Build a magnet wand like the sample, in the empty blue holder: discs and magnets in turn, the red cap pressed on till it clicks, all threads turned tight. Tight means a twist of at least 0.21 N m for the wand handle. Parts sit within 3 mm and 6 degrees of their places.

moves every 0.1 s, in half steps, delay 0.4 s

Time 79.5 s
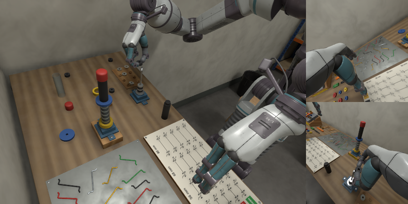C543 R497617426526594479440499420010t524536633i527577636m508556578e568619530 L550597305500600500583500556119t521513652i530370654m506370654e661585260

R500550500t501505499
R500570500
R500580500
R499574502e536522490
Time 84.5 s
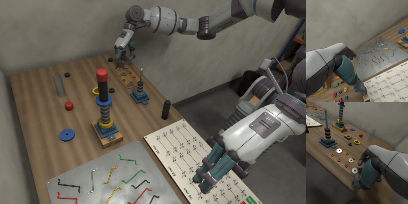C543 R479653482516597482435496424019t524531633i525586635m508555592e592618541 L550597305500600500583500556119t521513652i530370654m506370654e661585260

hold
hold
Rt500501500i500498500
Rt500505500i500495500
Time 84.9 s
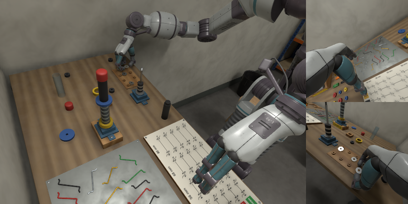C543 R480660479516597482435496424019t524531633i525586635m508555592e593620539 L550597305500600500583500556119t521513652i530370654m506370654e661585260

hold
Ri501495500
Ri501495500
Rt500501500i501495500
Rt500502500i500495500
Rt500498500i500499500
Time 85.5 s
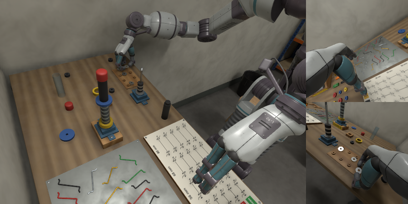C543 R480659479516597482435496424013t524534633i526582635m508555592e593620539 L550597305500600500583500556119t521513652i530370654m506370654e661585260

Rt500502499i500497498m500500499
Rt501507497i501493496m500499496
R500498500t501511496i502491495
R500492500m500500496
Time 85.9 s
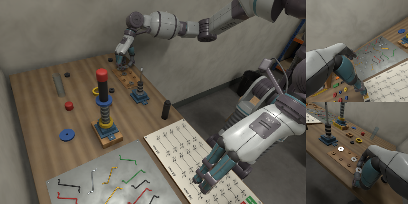C543 R480659479516597482435496424009t524536633i527576636m508555592e593620539 L550597305500600500583500556119t521513652i530370654m506370654e661585260

R501482498t501511496i502489495m500500496
R505468483m500500496
R513456464m500500496
R519446441502498499500m500500496
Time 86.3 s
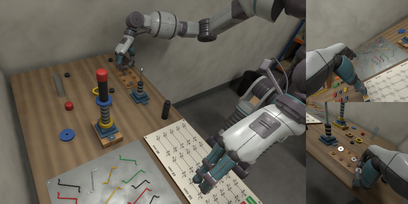C543 R480659479516597482435496424008t524537633i527576635m509554589e593620539 L550597305500600500583500556119t521513652i530370654m506370654e661585260

R523442428502496499500
R526442420m500500497
R528442419501496498500
R528440421t501512495m500501498e467498490
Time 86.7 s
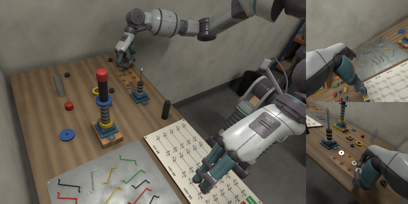C543 R480655477516597482435496424008t524537633i527575635m509554585e592619540 L550597305500600500583500556119t521513652i530370654m506370654e661585260

R528440421499498498500e465500485
R528442421499496498500
R526440420
R528442421501496498500
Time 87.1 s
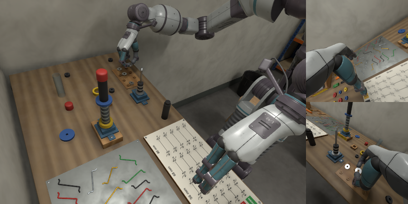C543 R485643462517597484437498423008t524537634i527575635m509554581e587617540 L550597305500600500583500556119t521513652i530370654m506370654e661585260

R527444422
R522450433500498500500
R517462449500498500500e460496480
R510478472
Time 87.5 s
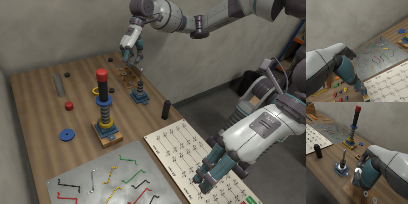C543 R491630445518597485439499421008t524537634i527575635m509555579e578616538 L550597305500600500583500556119t521513652i530370654m506370654e661585261

hold
R500500500
hold
hold
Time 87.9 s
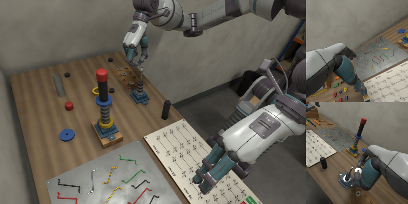C543 R496618428519597486440500420008t524537634i527575635m509555579e568614534 L550597305500600500583500556119t521513652i530370654m506370654e661585260

hold
hold
R506500493502500492500
R512502487504500487500
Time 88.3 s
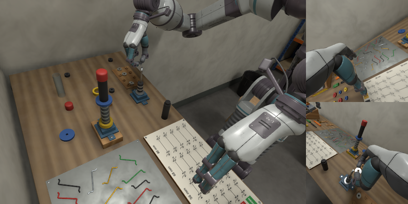C543 R497617427519597486440500420008t524537634i527575635m509555579e567614534 L550597305500600500583500556119t521513652i530370654m506370654e661585260

R515504486506500487500
R514506487506500487500
R509508492
R502512499
R500516500
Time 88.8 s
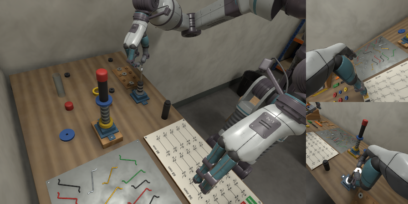C543 R498617426523596487440504420008t524537634i527575635m509555579e565613533 L550597305500600500583500556119t521513652i530370654m506370654e661585260

R500520500
R500540500
R500562500
R500572500
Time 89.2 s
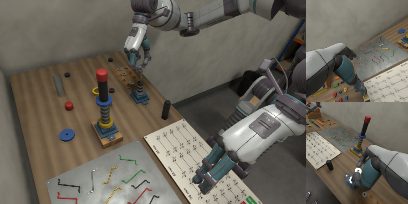C543 R500619424529595490441509420008t524537634i527575635m509555579e563612532 L550597305500600500583500556119t521513652i530370654m506370654e661585260

R500568500e533526493
R500552500
R502536501
R499518502
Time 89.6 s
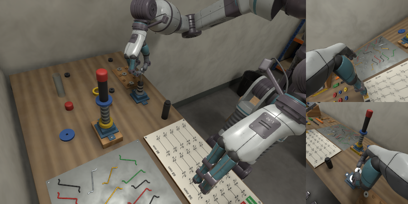C543 R500625424529595490441509420008t524537634i527575635m509555579e566615532 L550597305500600500583500556119t521513652i530370654m506370654e661585260

hold
hold
hold
Rt501506497i501495498
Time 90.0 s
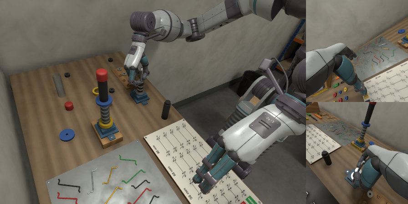C543 R500639424529595489441509420008t524537634i527575635m509555579e571619531 L550597305500600500583500556119t521513652i530370654m506370654e661585260

Rt500501500i500499500
Rt500499500i500501500
hold
Rt500498500i500502500
Rt500497500i499505500m500499504
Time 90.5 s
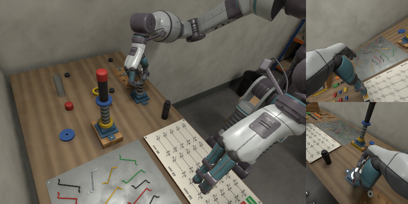C543 R500639424529595490441509420008t524537634i527575635m509555579e572619531 L550597305500600500583500556119t521513652i530370654m506370654e661585261

Rt500494500i499508500m500500507
Ri499508500m500500507
Rt500498500m500500508
Rm500500506
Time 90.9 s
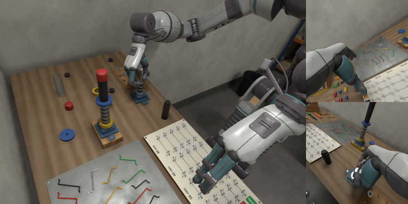C543 R500639424529595489441509420011t524535634i527577635m509555579e572619531 L550597305500600500583500556119t521513652i530370654m506370654e661585260

Rm500500505
hold
R498498501
R493498504
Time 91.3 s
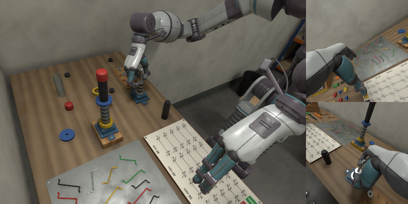C543 R500639424529595489441509420019t524531634i525585635m509554589e572619531 L550597305500600500583500556119t521513652i530370654m506370654e661585260

R477500514
R455504526501498502500
R430516532502496509500
R415534527504496516500
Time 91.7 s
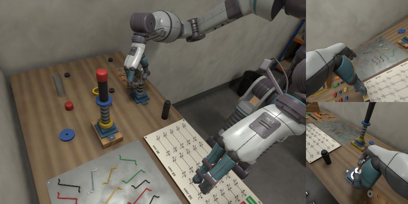C543 R500639424529595489441509420019t524531633i525586635m509554593e572619531 L550597305500600500583500556119t521513652i530370654m506370654e661585260

R408548521504494522500
R405552518505494524500
R414548516506494523500
R427540514504494520500e485508479
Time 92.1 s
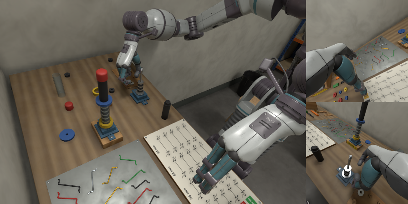C543 R489641430525596491442507419019t524531633i525586635m509554593e569617532 L550597305500600500583500556119t521513652i530370654m506370654e661585260

R451528511504496516500
R478514504
hold
R500500500499500502500
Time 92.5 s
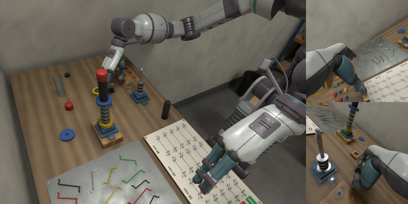C543 R469652434511599495445502416019t524531633i525586635m509554593e563616528 L550597305500600500583500556119t521513652i530370654m506370654e661585260

hold
hold
hold
hold
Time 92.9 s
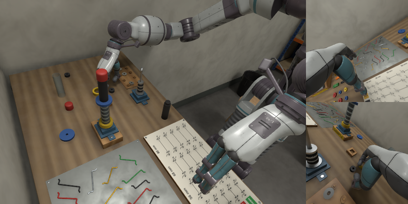C543 R465654435506600497446500416019t524531633i525586635m509554593e562617526 L550597305500600500583500556119t521513652i530370654m506370654e661585261

R506508485
R510518474
R507524475
R501526488
R501526496
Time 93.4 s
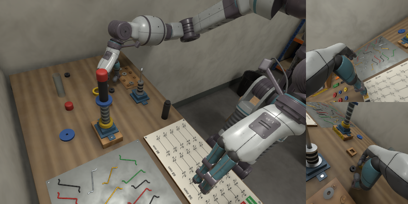C543 R465654435506600496446500416019t524531633i525586635m509554593e562617526 L550597305500600500583500556119t521513652i530370654m506370654e661585261

R502524501
R502514501
hold
hold
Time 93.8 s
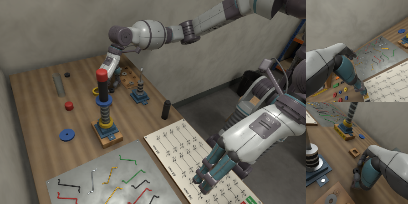C543 R466659431506600496446500416019t524531633i525586635m509554593e563620524 L550597305500600500583500556119t521513652i530370654m506370654e661585261

hold
Rt500504500i500497500
Rt500505500i500495500
hold
Ri500496501
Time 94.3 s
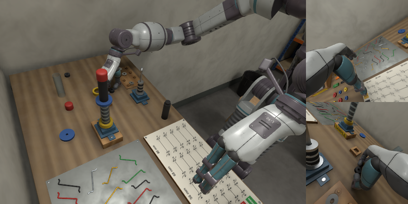C543 R466662431506600496446500416019t524531633i525586635m509554593e564621524 L550597305500600500583500556119t521513652i530370654m506370654e661585261

Ri500496501
Rt500502500i501495500
Rt500499499i500499499
Rt500501498i500498498m500500497
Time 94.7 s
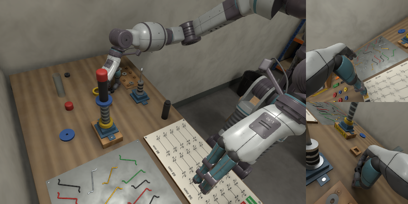C543 R466662431506600496446500416012t524535633i526581635m509554593e564621523 L550597305500600500583500556119t521513652i530370654m506370654e661585261

Rt501504498i501497498m500499496
Rm500500496
R500494500t501505499i501495499m500500496
R500486500m500500496
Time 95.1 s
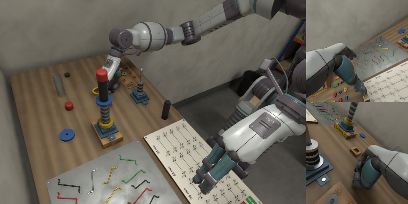C543 R466662431506600496446500416011t524535634i526578635m509554593e564621523 L550597305500600500583500556119t521513652i530370654m506370654e661585261

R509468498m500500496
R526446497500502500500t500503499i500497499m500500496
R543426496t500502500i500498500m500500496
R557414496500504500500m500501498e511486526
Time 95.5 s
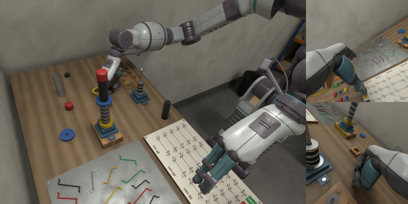C543 R466661431506600496446500416010t524536633i527578635m509554587e564621524 L550597305500600500583500556119t521513652i530370654m506370654e661585261

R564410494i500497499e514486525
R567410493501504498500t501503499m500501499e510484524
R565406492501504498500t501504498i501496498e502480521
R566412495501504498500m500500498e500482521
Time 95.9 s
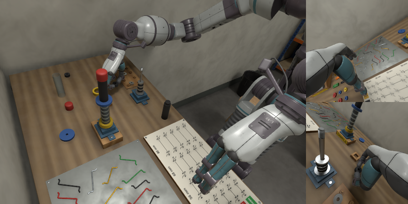C543 R471651430505600496445500416010t524536633i526578635m509554582e564618527 L550597305500600500583500556119t521513652i530370654m506370654e661585261

R560416495501504498500t501505498i501495498m500500498e495484517
R551428496
R535452496499502498500t500506498
R515478498
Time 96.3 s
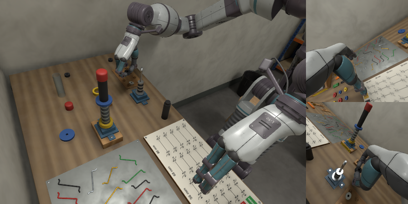C543 R486630429505600496442500418010t524536633i526577635m509556581e567615532 L550597305500600500583500556119t521513652i530370654m506370654e661585261

hold
hold
R500500500
hold
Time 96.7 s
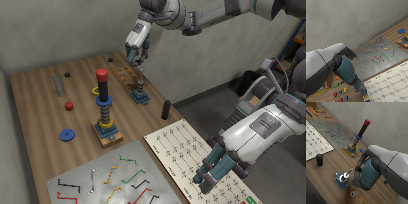C543 R495617428505600496441500420009t524537633i527577635m509555579e566612535 L550597305500600500583500556119t521513652i530370654m506370654e661585261

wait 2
R515504490501500502500
R528508481502500507500
R524510482
R511512491501500502500
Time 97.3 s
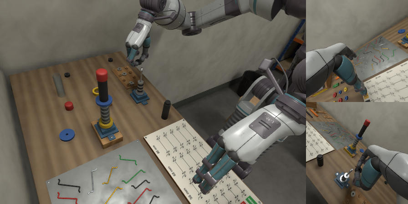C543 R496617428506600496441500420009t524537633i527577635m509555579e566612535 L550597305500600500583500556119t521513652i530370654m506370654e661585260

R502514499
R499520502
R499536502
R500554500
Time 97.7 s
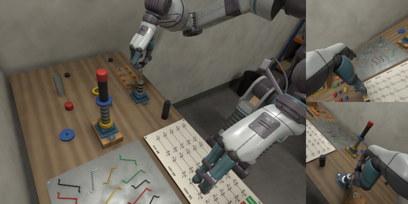C543 R500618425503600497441499420009t524537633i527577635m509555579e567613535 L550597305500600500583500556119t521513652i530370654m506370654e661585261

R500566500t502505499
R500568500
R500554500
R502536501e520514496
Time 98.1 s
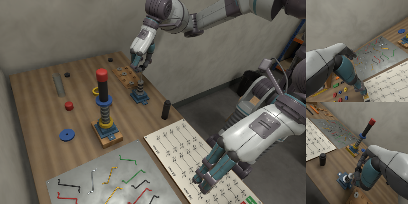C543 R500623425503600497440499420009t524537633i527577635m509555579e570614535 L550597305500600500583500556119t521513652i530370654m506370654e661585261

R500516500e510510495
hold
Rt500503499i500497499
Rt500502499i500498499m500500502
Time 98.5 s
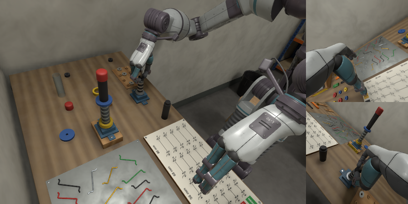C543 R500636425503600497440499420009t525537633i527577635m509555579e576618535 L550597305500600500583500556119t521513652i530370654m506370654e661585260

hold
Rt500501500i500499500m500500501
Rt501500500i501500500m500500499
Rt500499500i500501500m500500498
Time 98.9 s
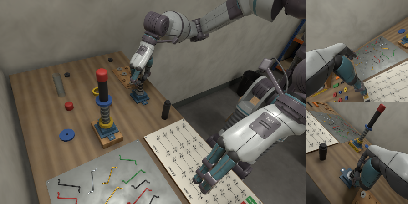C543 R500638425503600497440499420009t525537633i527577635m509555579e578619534 L550597305500600500583500556119t521513652i530370654m506370654e661585260

hold
Rt500499500i500501500
Rt500497500i500503499
Rt500494500i499507499m500499504
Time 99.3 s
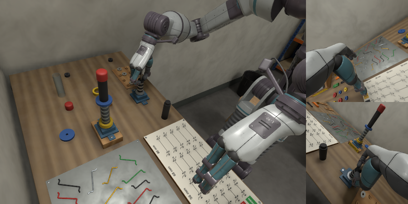C543 R500638425502600497440499420011t525536634i526578636m509555580e578619534 L550597305500600500583500556119t521513652i530370654m506370654e661585260

Rt500496500i499506500m500499508
Rt499499500m500498509
Rm500500508
Rm500501506
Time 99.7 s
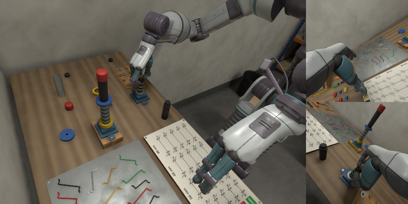C543 R500638425502600497440499420013t525534633i526580635m509555579e578619534 L550597305500600500583500556119t521513652i530370654m506370654e661585260

R499498502
R489498507m500500502
R478498517
R462502537500498500500
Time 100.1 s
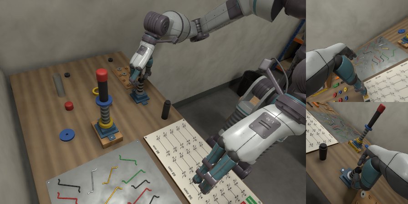C543 R500638425502600497440499420019t524531633i525586635m509553589e578619534 L550597305500600500583500556119t521513652i530370654m506370654e661585260

R452506557500496500500
R446516576498492499500
R450526585498490499500e519480528
R450532592498490499500e518484524
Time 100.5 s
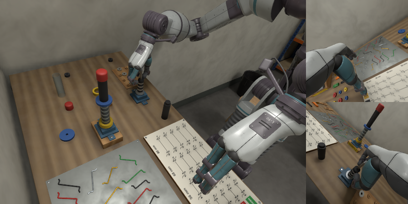C543 R498638427502600497441499420019t524531633i525586635m509554593e577618535 L550597305500600500583500556119t521513652i530370654m506370654e661585260

R451530590498490499500e513484520
R451530590498488499500e506482516
R451530590500488500500e499484512
R450532592500490500500
